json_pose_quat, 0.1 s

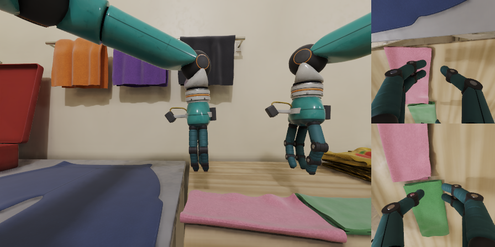R 564 -220 870, -5 6 -100, 100 -8 -5, 34, tips 0 -26 146, 12 25 147, -12 24 147. L 580 9 864, 5 -6 -100, 100 -8 6, 28, tips 0 23 146, 12 -21 147, -12 -22 147. Base. Head 6 0. Camera 182 9 960, 100 10 0, 10 -100 0
{"right": {"position": [0.564, -0.220, 0.870], "rotation": [0.037, -0.735, -0.677, -0.002], "gripper": 0.034, "thumb": [0.000, -0.026, 0.146], "index": [0.012, 0.025, 0.147], "middle": [-0.012, 0.024, 0.147]}, "left": {"position": [0.580, 0.009, 0.864], "rotation": [0.038, 0.735, 0.677, 0.000], "gripper": 0.028, "thumb": [0.000, 0.023, 0.146], "index": [0.012, -0.021, 0.147], "middle": [-0.012, -0.022, 0.147]}, "base": [0.000, 0.000, 0.000], "head": [0.098, 0.000]}

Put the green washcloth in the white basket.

{"right": {"position": [0.563, -0.223, 0.870], "rotation": [0.035, -0.720, -0.693, -0.005], "gripper": 0.060, "thumb": [0.000, -0.040, 0.146], "index": [0.012, 0.038, 0.147], "middle": [-0.012, 0.038, 0.147]}, "left": {"position": [0.578, 0.007, 0.864], "rotation": [0.038, 0.724, 0.689, 0.001], "gripper": 0.060, "thumb": [0.000, 0.039, 0.146], "index": [0.012, -0.038, 0.147], "middle": [-0.012, -0.038, 0.146]}}
